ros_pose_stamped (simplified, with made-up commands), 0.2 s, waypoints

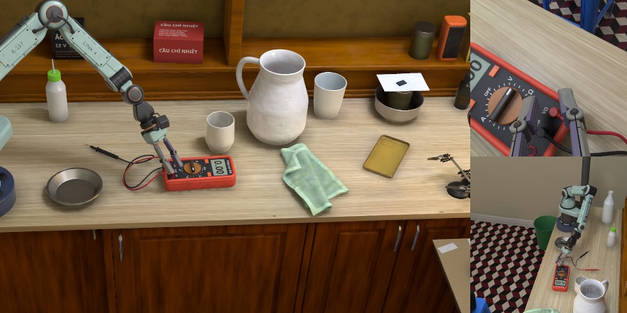R 437 187 77, 59 -23 -77, -37 -93 0, 21. Camera 893 -1232 1368, -16 75 -64, 97 25 5
pose: {position: {x: 0.4368, y: 0.1873, z: 0.0772}, orientation: {x: 0.926, y: -0.175, z: 0.330, w: 0.064}}
gripper: {position: 0.0207}

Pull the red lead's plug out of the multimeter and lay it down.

pose: {position: {x: 0.4377, y: 0.1855, z: 0.0602}, orientation: {x: 0.926, y: -0.171, z: 0.330, w: 0.062}}
